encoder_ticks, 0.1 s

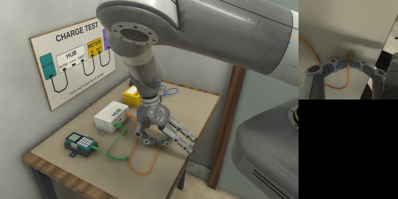R joints -71 66 -55 118 55 60 93, 440 156 19, -12 -10 -99, -74 -65 16, 5, tips 0 -15 158, 30 125 157, 0 13 160, -30 124 157. Torso joints 849. Base. Camera -57 481 591, 73 -42 -54, -51 -86 0
1244,2803,1427,3393,2671,2733,3105,5,0,-15,158,30,125,157,0,13,160,-30,124,157,849,0,0,2048

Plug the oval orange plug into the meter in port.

1253,2810,1431,3382,2674,2733,3105,5,0,-15,157,30,125,157,0,13,159,-30,125,157,849,0,0,2048
